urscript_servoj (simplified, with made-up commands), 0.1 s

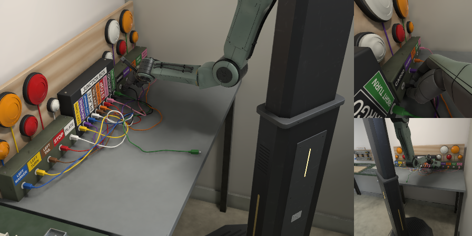R joints -28 7 77 -43 -48 114, 660 197 47, 52 39 -76, 60 -80 0, 1, tips 20 41 148, 23 69 150, 8 54 76, -13 52 67. Torso joints 827. Base. Camera -790 863 880, 71 -45 -54, -54 -84 -1
servoj([-0.4841, 0.1279, 1.3370, -0.7553, -0.8405, 1.9920])
rq_move(253)
set_thumb([0.020, 0.041, 0.148])
set_index([0.023, 0.069, 0.150])
set_middle([0.008, 0.054, 0.076])
set_ring([-0.013, 0.052, 0.067])
set_torso([0.827])
set_base([0.000, 0.000, 0.0000])

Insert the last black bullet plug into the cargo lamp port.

servoj([-0.4880, 0.1397, 1.3195, -0.7605, -0.8380, 2.0011])
rq_move(255)
set_thumb([0.025, 0.060, 0.142])
set_index([0.025, 0.052, 0.143])
set_ring([-0.013, 0.052, 0.068])
